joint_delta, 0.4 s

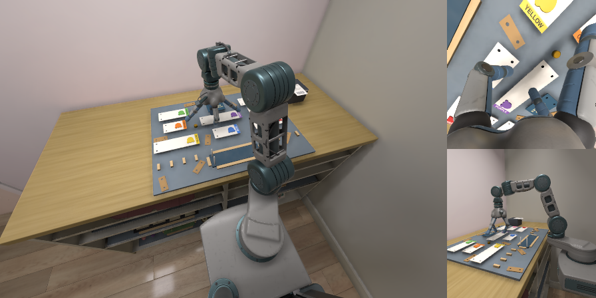R joints 27 -42 14 91 -1 75 17, 576 23 1036, -1 0 -100, 100 -2 -1, 51, tips 0 -35 158, 124 0 138, 0 35 158, -124 0 138. Torso joints 581. Base. Head -17 53. Camera 11 142 1544, 57 -17 -80, -29 -96 0

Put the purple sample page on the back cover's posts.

R474545590415511489460501t500500500i500500500m500500500r501500500 B500500500
